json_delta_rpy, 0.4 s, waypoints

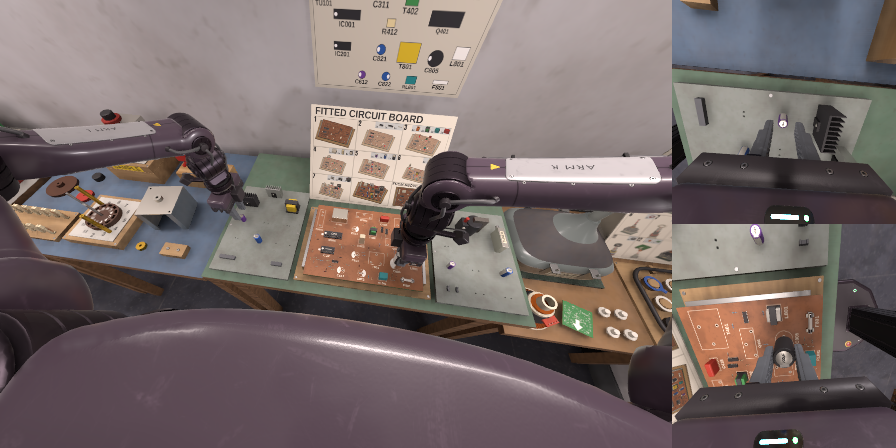R 382 -124 84, 0 0 -100, -100 0 0, 29. L 474 376 48, 0 0 -100, 100 0 0, 30. Base. Camera 124 12 635, 51 8 -86, 15 -99 0

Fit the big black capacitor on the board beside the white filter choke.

{"right": {"position": {"x": -0.1, "y": 0.2, "z": -5.5}, "rotation": {"roll": 0.2, "pitch": 0.1, "yaw": 0.0}, "grip": 0.17}, "left": {"position": {"x": -0.8, "y": -1.6, "z": -5.0}, "rotation": {"roll": -0.1, "pitch": 0.1, "yaw": -0.5}}, "base": {"forward": -0.6, "left": -0.4, "turn_left": 0.0}}
